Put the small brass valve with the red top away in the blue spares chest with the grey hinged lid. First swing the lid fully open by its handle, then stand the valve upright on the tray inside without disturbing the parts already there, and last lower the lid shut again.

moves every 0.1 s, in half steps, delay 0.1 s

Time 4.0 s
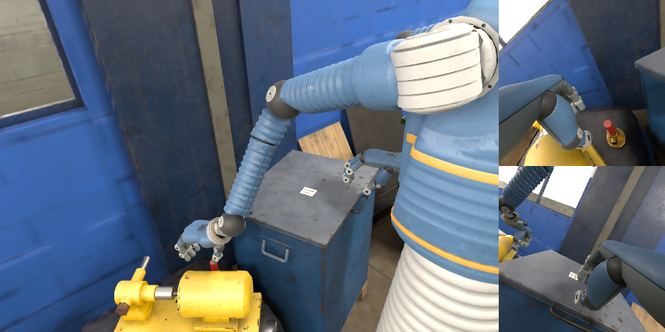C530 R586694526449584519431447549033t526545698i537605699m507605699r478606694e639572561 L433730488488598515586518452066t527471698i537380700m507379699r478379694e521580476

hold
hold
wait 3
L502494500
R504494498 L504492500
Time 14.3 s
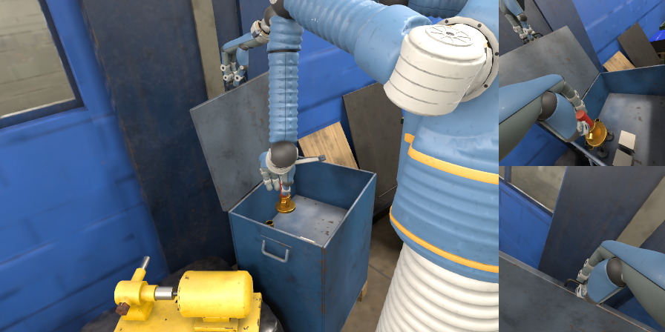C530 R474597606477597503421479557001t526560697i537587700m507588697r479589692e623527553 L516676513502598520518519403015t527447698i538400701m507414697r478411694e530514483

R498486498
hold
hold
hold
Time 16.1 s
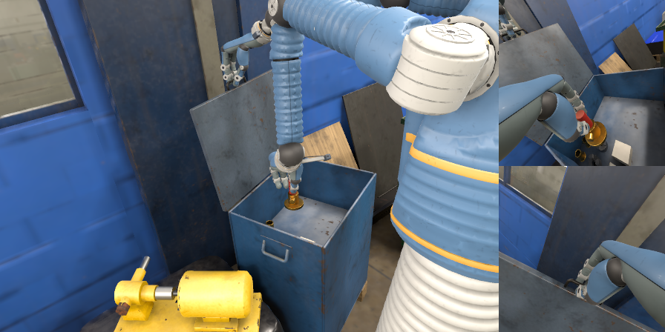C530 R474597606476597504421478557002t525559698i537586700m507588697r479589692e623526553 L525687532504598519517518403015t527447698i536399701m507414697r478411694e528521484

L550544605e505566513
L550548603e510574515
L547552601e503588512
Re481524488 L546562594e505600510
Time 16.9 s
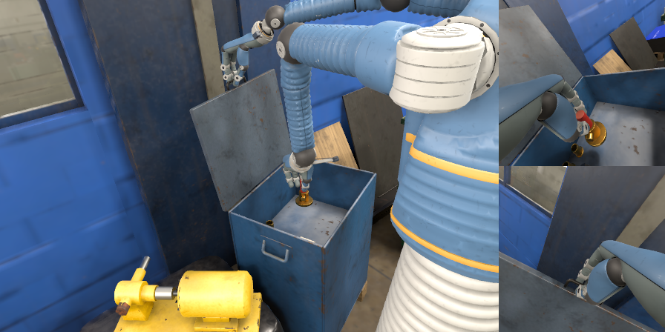C530 R474597606476597504421478557002t525559698i537586700m507588697r479589692e623526553 L540713565504598518517517403015t527447698i536399701m507414697r478411694e531550488

R500486496 L518610534
L512616521
L507616509
L504614502
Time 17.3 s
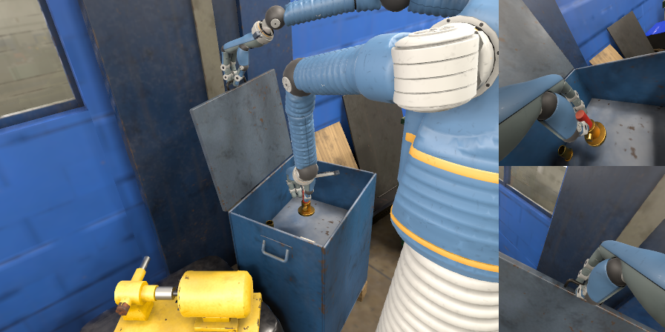C530 R474597606475597504421477557002t525559698i537586700m507588697r479589692e623526554 L542734570505598518517517403014t525447697i537400701m507414697r478411694e535574485

L502606496
L501584494
L499560494
L500540496t506466487
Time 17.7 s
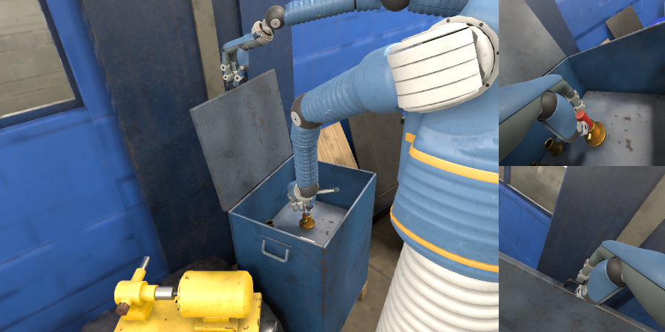C530 R474597606476597504421478557002t525559698i537586700m507588697r479589692e623526554 L543752571505598518517517403014t525447697i537400701m507414697r478411694e539594477

L500528496
L499516494
hold
hold
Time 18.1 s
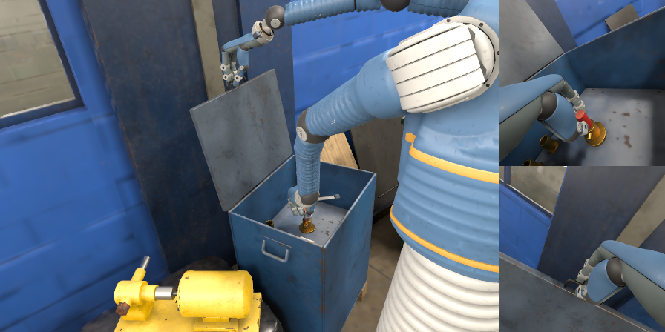C530 R474597606476597504421478557002t525559698i537586700m507588697r479589692e623526554 L542756571504598520517519403014t525447697i537399701m507414697r478411694e541601474

Lt507466487
hold
L502498496t505474492i499520494m500502499
Lt501491498i500507499m500501500
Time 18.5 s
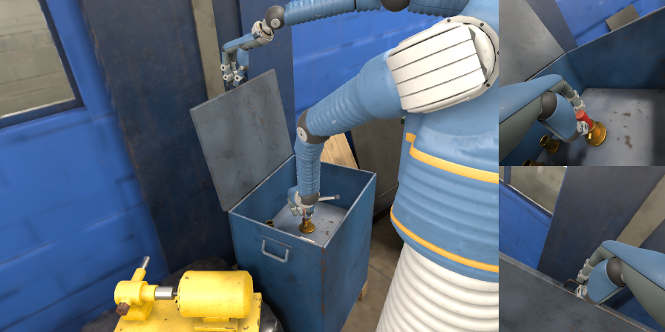C530 R474597606476597504421478557002t525559698i537586700m507588697r479589692e623526553 L542756571504598520517519403014t526446697i537399701m507414697r478411694e541601474

Lt500501500i500499500m500499500r500499500
Lt500502500i500498500m500497500r500497500
Lt500503499i499497499m500496500r500496500
Lt500504499i500496499m500495500r500495500
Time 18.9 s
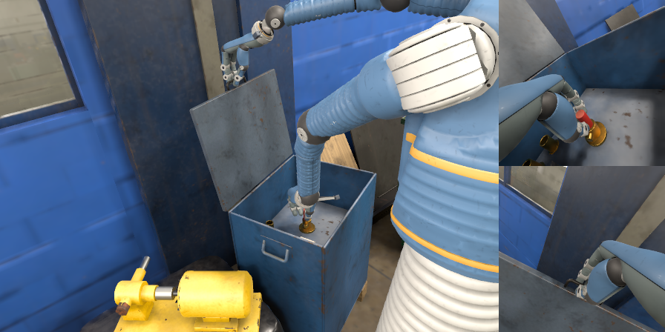C530 R474597606476597504421478557002t525559698i537586700m507588697r479589692e623526553 L542757571504598520517519403020t526449697i538396701m507411697r478408694e541602474

L504496496t500512500i499490499m500483502r500483500
Lt500510501i500493499m500483502r500483500
Lt500506501i500498499m500486502r500487500
Li500502500m500494501
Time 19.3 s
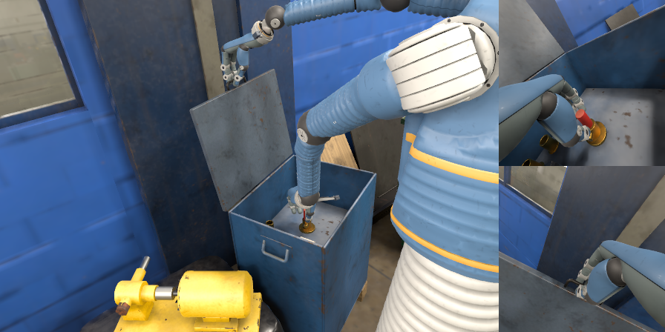C530 R474597606476597504421478557002t525559698i537586700m507588697r479589692e623526553 L542757571504598520517519403043t526460698i537389700m507394699r478391694e541602474

L504492496
R502486496 L504474498t501500500
L502452498i500501500
R503486494 L502422500m500499500
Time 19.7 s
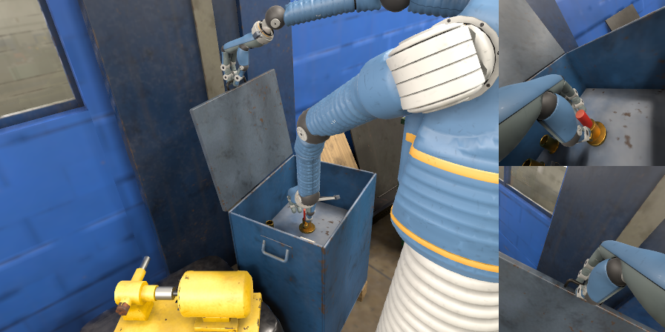C530 R474597606476597504421477557002t525559698i537586700m507588697r479589692e623526554 L542754570503598521517520404042t526459698i537391700m507392699r478390694e540598476

L502400498
R505484493 L504382500
R505484491 L504370500
R507484491 L504364500
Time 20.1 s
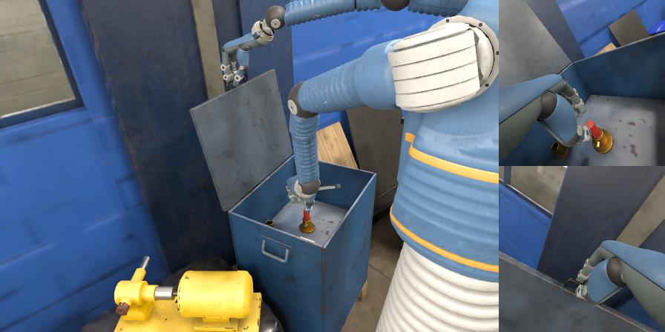C530 R474597606475597505421477557002t525559698i537586700m507588697r479589692e624525554 L542736570503598522518521404042t526459698i537391700m507391699r478390694e536577484

L504362500
R507484491 L504364496
L501364492
L496366482496498498500
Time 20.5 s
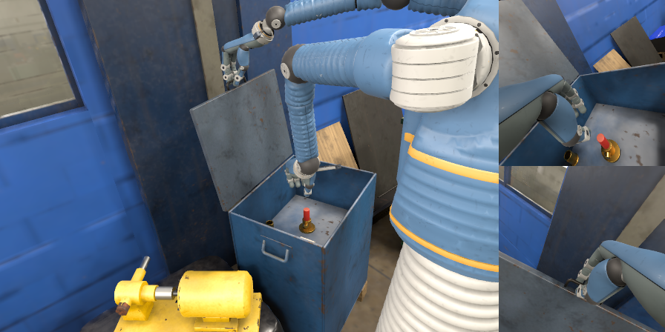C530 R474597606475597505421477557002t525560698i537587700m507588697r479589692e624525554 L541714570503598521518521404042t526459698i537391700m507391699r478390694e534552489

L489368471498496498500
L479376454498490500500
L469388439498488500500
L459404422498484500500
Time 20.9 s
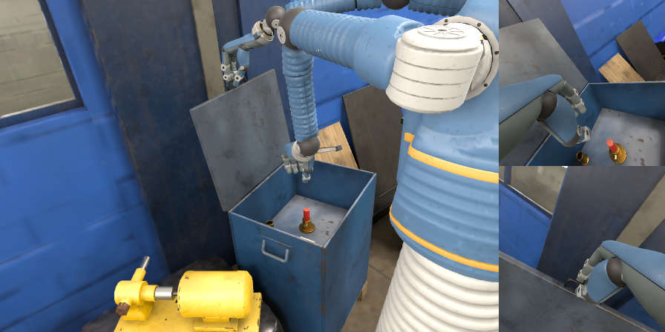C530 R474597606475597505421477557002t526560698i537587700m507588697r479589692e624525554 L538692563501598522523521405042t526459698i537391700m507391699r478390694e533530488

R507484491 L452420411498482500500
L445438399500478502500
L440452394500476502500
L437466388500476502500
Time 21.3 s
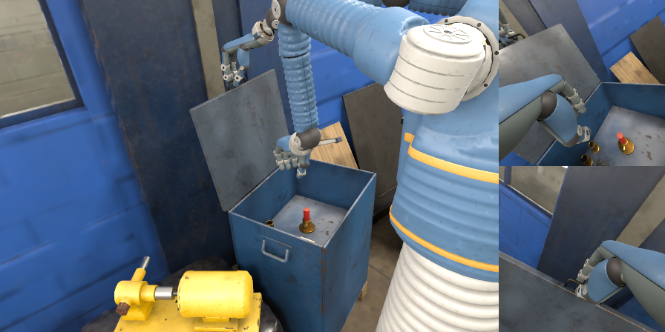C530 R474597606475597505421477557002t525560698i537587700m507589697r479589692e625524555 L529680547497597523534523409042t526459698i537391700m507391699r478390694e530517484

R509482489 L435474386498476502500
R526480477504500504500 L435480384498476502500
R546476463507500507500 L435482386498474504500
R571474446509500511500 L442482394498476504500
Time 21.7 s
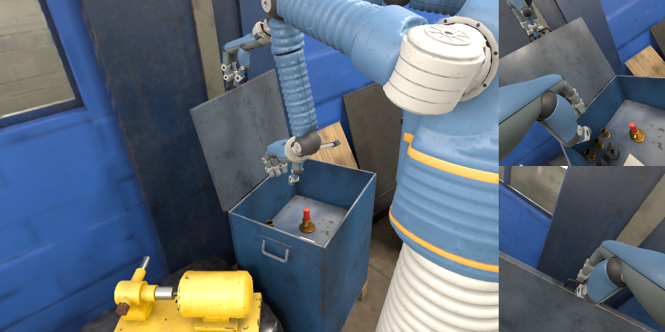C530 R476597604474596507422475557002t525561697i537588700m507589697r479590692e629520557 L517676528492597523547524415042t526459698i537391700m507391699r478390694e523514480

R586476436509500513500e581448537 L449482403498478504500
R593478431509498511500e585468539 L452484409498480504500
R599484427507498511500e588504549 L450484409498478504500
R604488422505498511500e592522550 L445484405500478504500
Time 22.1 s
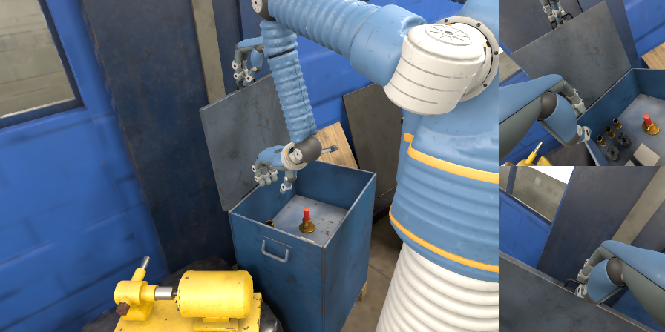C530 R491595593463592515426462555002t525560698i537587700m507589697r479590693e646512565 L507673510487597522558526423042t526459698i537391700m507391699r478390694e517513476

R613494415509496511500e598534550 L441482398500476504500
R621496410507496511500e595538542 L438482390500474504500
R623504408507496511500e592544536 L437482384500472504500
R623510410507496511500e586548529 L435482384500472504500
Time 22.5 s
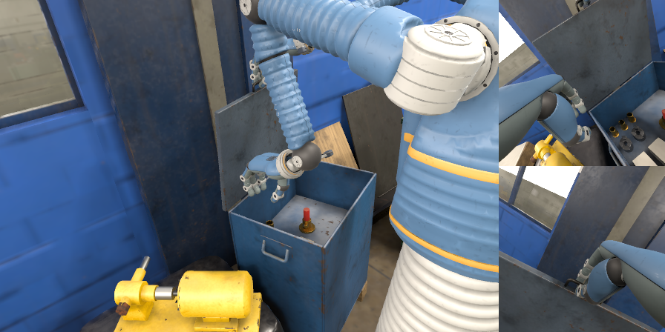C530 R507596582456587520430452552002t525560698i537587700m507589697r479590693e666521574 L497671494482596521567527431042t526459698i537391700m507391699r478390694e508514471

R621518410507496511500e583540523 L435482384500474504500
R619526413507496513500e579550520 L435482386500474504500
R617534415507496513500e578560518 L437482388500474504500
R615540415507496513500e574574514 L440482394501474506500
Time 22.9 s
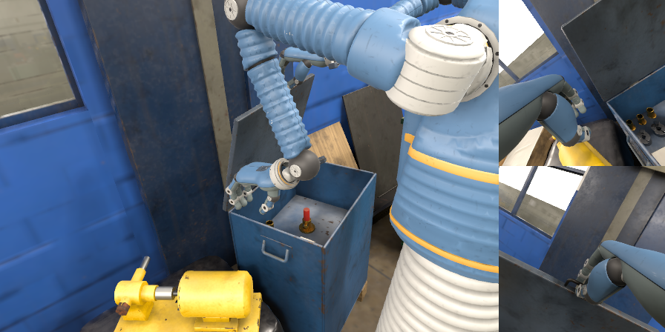C530 R526602568447581526435441548002t526560698i537587700m507589697r479590692e680532578 L485668475478596519576529443042t526459698i537391700m507391699r478390694e499516463

R614548417507496513500e566594511 L452486411498478504500
R612554419507496513500e569588505 L463488434498484504500
R610560422508494515500e564590497 L480492460498490502500
R608566424508494515500e564590493
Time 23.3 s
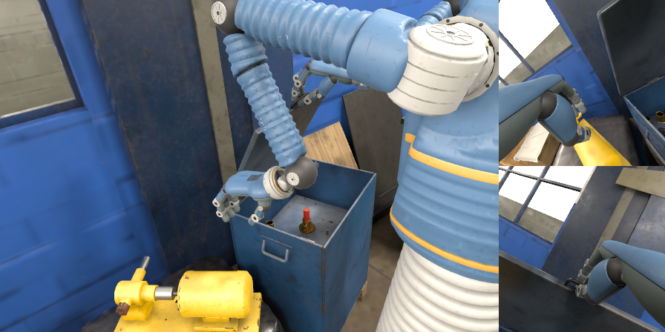C530 R543611556438573530440432543002t526560698i537587700m507588697r479589692e692549579 L478666462475595517582530451042t526459698i537391700m507391699r478390694e493516457

R604574424508496515500e559596489
R603580426508496515500e554600482
R599586429508496515500e550596478
R595592431508496515500e545596473 L502496500
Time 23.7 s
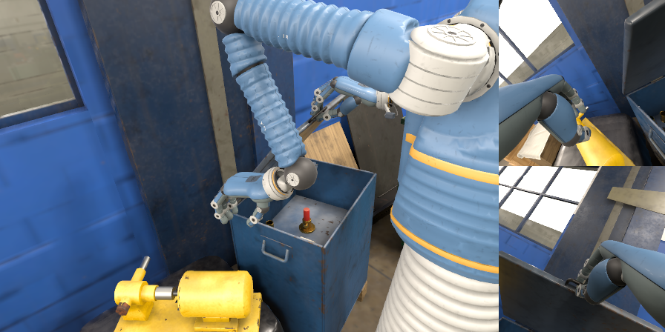C530 R560627544429562533449422537001t526560698i537587700m507588697r479589692e700567577 L477666461474595516582531451042t526459698i537391700m507391699r478390694e493516457

R592598436508496515500e539592470
R588604438508496515500e526596463
R582608443510496515500e518594460
R578612445510496515500e511594457
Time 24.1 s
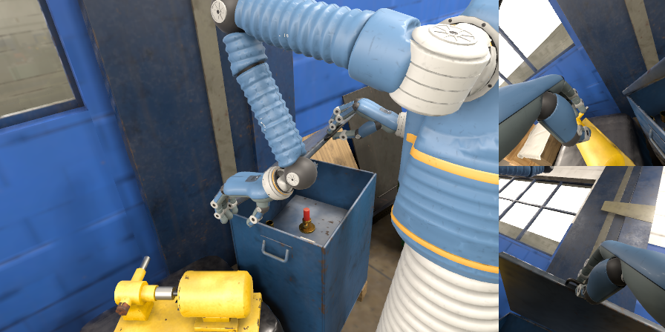C530 R571642536423553535457416532000t526561697i537587700m507588697r479588692e705585571 L477666461474595516582531451042t526459698i537391700m507391699r478390694e493516457

R573616448509496513500e501592454
R569620452507496513500e493588453
R565624455507496513500e486590449
R558624459509496513500e480590444
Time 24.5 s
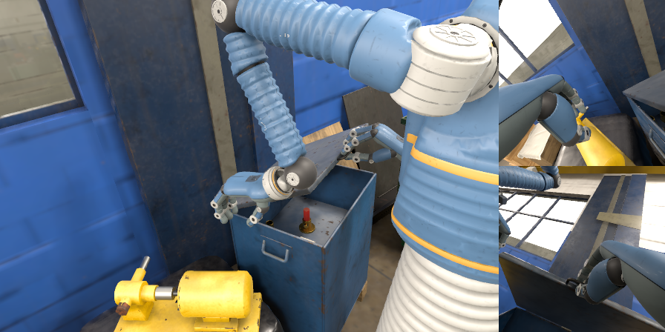C530 R582662528417542537466409525000t527562697i537587700m508587697r479588692e705601562 L477666461474595516582531451042t526459698i537391700m507391699r478390694e493516457

R552626464509496513500t503533487i499479491e477594436
R547628469511496511500e472594429
R541632473509498511500e467596419
R534632476511500509500e464598409
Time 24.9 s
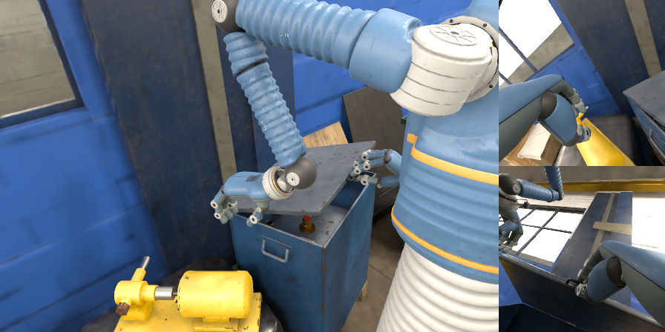C530 R589685523412529538477404518000t527562697i537587700m508587697r479587691e699619549 L477666461474595516582531451042t526459698i537391700m507391699r478390694e493516457

R526626481509500509500e465594403
R521616486509500507500e483592395
R515594490506500503500e492574406
R511574495504502498500e492554424
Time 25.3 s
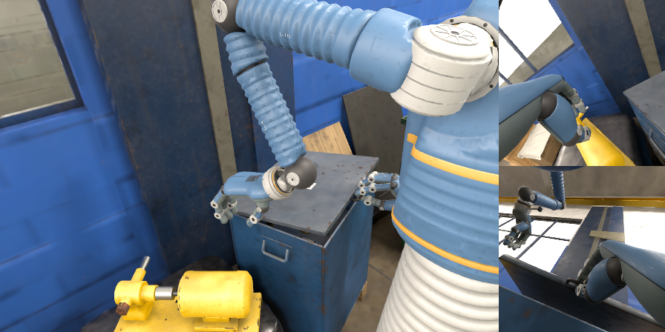C530 R592705521409516539487401511000t526562697i537587700m508587697r479587691e694636529 L477666461474595516582531451042t526459698i537391700m507391699r478390694e493516457

R508554497502502496500e486536445
R506542497500500496500e485528457
R506526499e491518477
Re497506494
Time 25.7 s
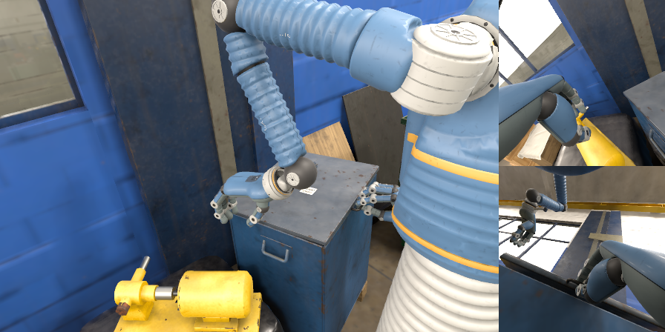C530 R592714520409514540489401509000t526562697i537587700m508587696r479587691e691642518 L477666461474595516582531451042t526459698i537391700m507391699r478390694e493516457

L504496500
R504496500
hold
hold
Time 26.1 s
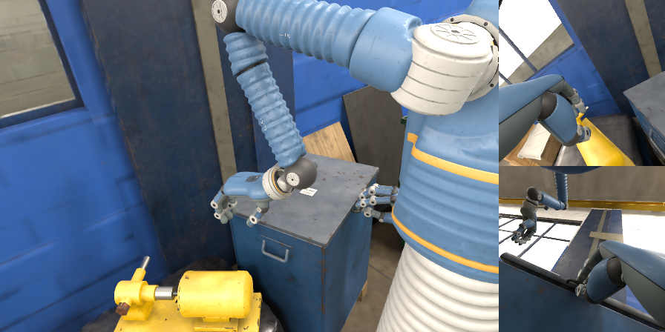C530 R592715520410516540487401510000t526562697i537586700m508587696r479587691e692642519 L477666461474595516582531451042t526459698i537391700m507391699r478390694e493516457

hold
hold
L504496502
hold
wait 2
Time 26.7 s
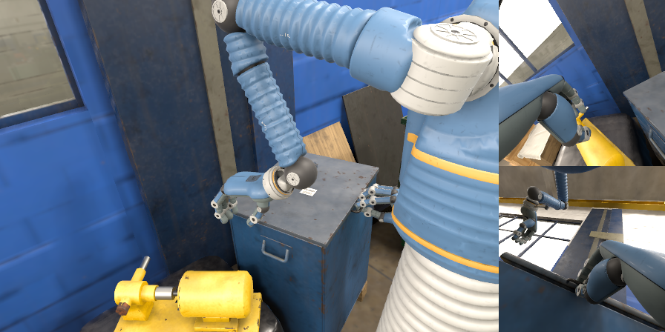C530 R592715520410516540486401510000t526562697i537586700m508587696r479587691e692642519 L477666461474595516582531451042t526459698i537391700m507391699r478390694e493516457

R504504500t502528489i499483493m500499499
Rt500511497i500494498m500499500
Rt500499500i500501500m500501500r500501500
Rt500498500i500502500m500502500r500502500
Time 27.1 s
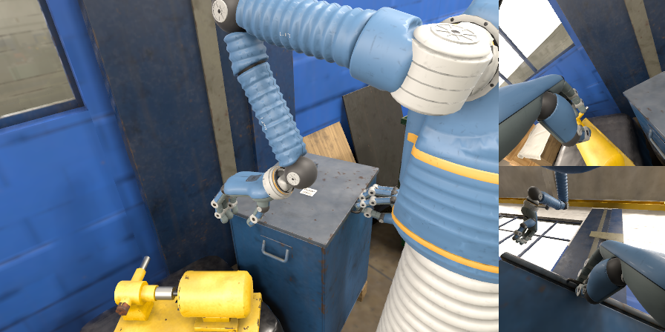C530 R592715520410516540487401510000t526561698i537587700m507587697r479587691e691642518 L478666461474595516582531451042t526459698i537391700m507391699r478390694e493516457

Rt500497500i500503500m500503500r500504500
Rt500496500i500503500m500504500r500505500
R502498500t500489500i500514500m500511501r500508501
Ri500511499m500510502r500511502
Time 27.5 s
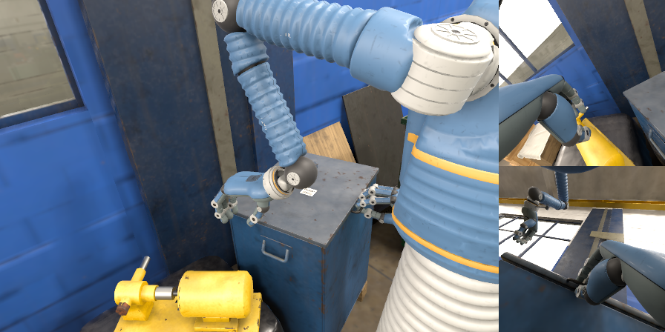C530 R592715520410517540486401510008t526557698i537591700m507591697r479591691e692642519 L478666462474595516582531451042t526459698i537391700m507391699r478390694e493516457

Rt500493500r499514503
Ri500501500m499506503r499517503
R500496500m499505503r499516503
R513492495498496498500m499506503r500501501
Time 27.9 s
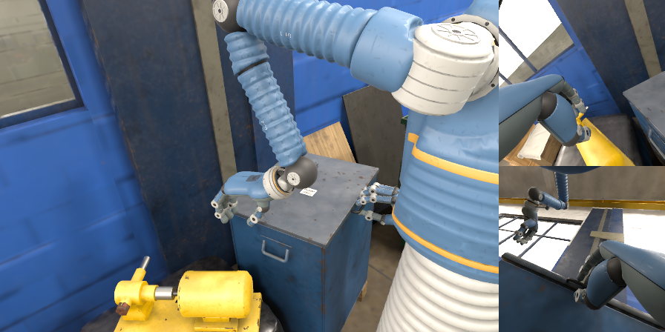C530 R593716520410517540486402510025t526549698i537601699m507598698r478607693e692642519 L478666461474595516582531451042t526459698i537391700m507391699r478390694e493516457

R529486487493490495500m500506503r500493500
R540476482489486487500
R544468479482484480500m500499499
R525456491479490474500m500498499r500498500
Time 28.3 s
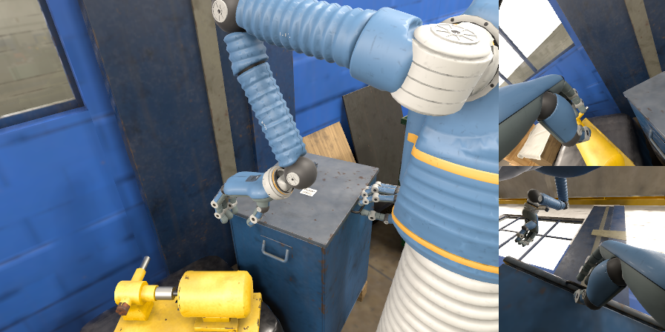C530 R597714518409523535480403514028t526548698i537601700m507603701r478603694e698636529 L477666462474595516582531451042t526459698i537391700m507391699r478390694e493516457

R499448506479498470500m500498499
R474442517480502466500e544418594 L502496498
R464442520480504466500
R464440520480504466500
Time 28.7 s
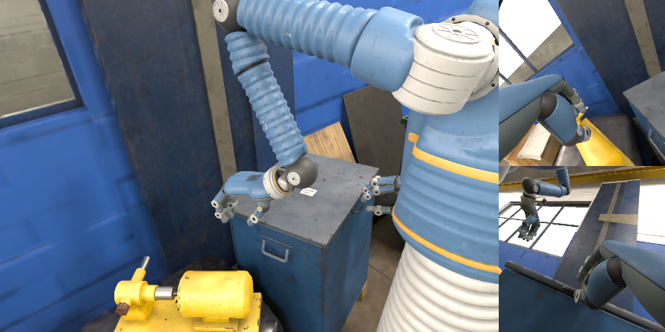C530 R597707518417546530461412526027t526548698i537601700m507601699r478602694e707622546 L478666462474595516582531451042t526459698i537391700m507391699r478390694e493516457

R464440520480506466500
R464440522480506466500
R462440522478506466500
R462442522480506468500
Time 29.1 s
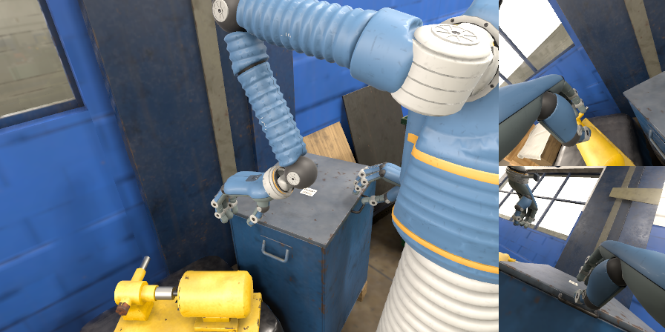C530 R591699522431567527444427538027t526548698i537601700m507601699r478601694e711608557 L478666462474595516582531451042t526459698i537391700m507391699r478390694e493516457

R464444520481506470500
R469454515485504475500e492448535
R479464510488502481500e493460525
R488478503
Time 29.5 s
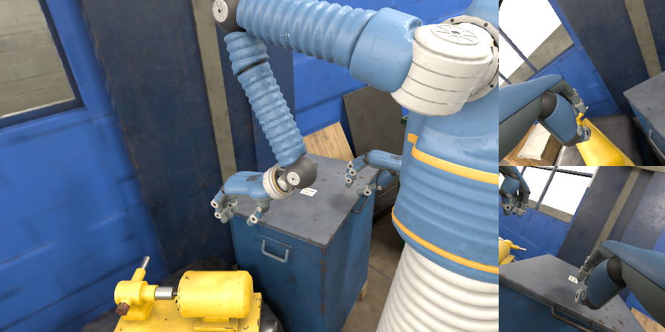C530 R586691525447582520433444548027t526548698i537601700m507601699r478601694e710598563 L477666462474595516582531451042t526459698i537391700m507391699r478390694e493516457

R496486500498500496500
hold
hold
hold
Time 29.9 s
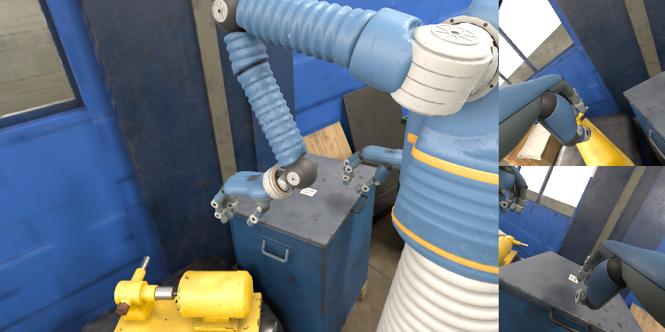C530 R585690526450584519431448550027t526548698i537601700m507601699r478601694e709597564 L478666461474595516582531451042t526459698i537391700m507391699r478390694e493516457

hold
hold
hold
hold
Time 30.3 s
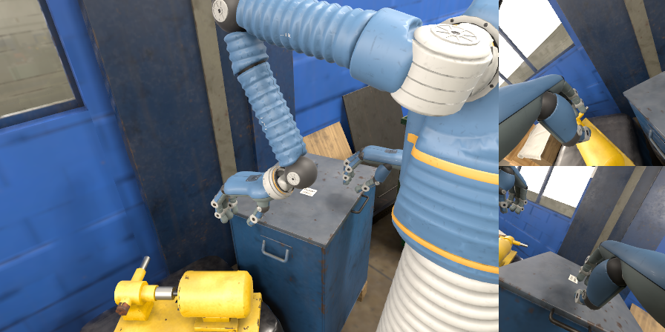C530 R585690526449584519431447549027t526548698i537601700m507601699r478601694e709597564 L477666461474595516582531451042t526459698i537391700m507391699r478390694e493516457

hold
hold
hold
hold
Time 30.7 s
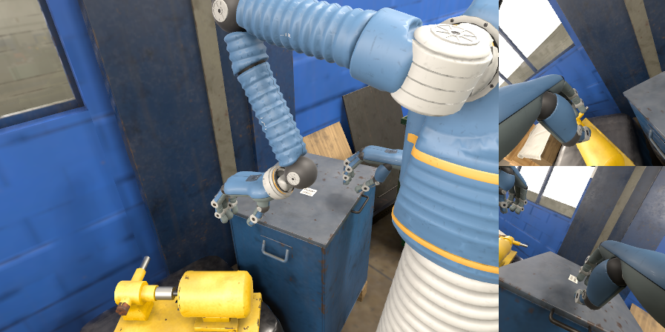C530 R585690526449584519431447549027t526548698i537601700m507601699r478601694e709597564 L477666461474595516582531451042t526459698i537391700m507391699r478390694e493516457

hold
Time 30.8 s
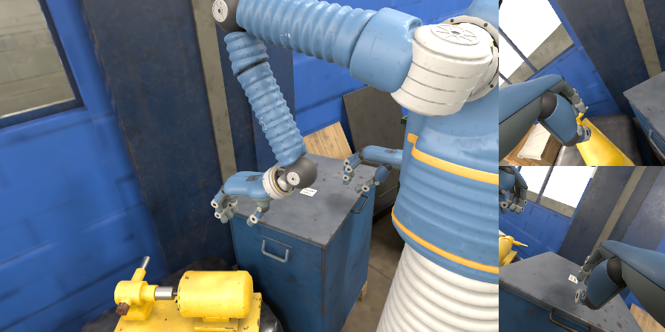C530 R585690526449584519431447549027t526548698i537601700m507601699r478601694e709597564 L477666461474595516582531451042t526459698i537391700m507391699r478390694e493516457

hold
hold
hold
hold
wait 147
done
